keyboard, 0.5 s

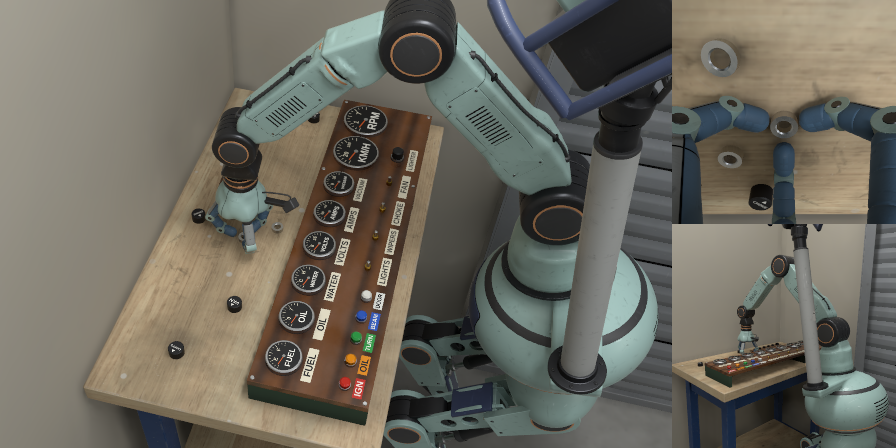R -114 1079 897, 0 100 0, -68 0 -73, 28, tips 0 -22 133, 19 11 133, -19 11 132. Camera 1084, 4 75 66, 100 -5 0

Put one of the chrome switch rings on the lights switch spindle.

> f5 x14 thumb 0 3 0 index -6 -3 0 middle 6 -3 0
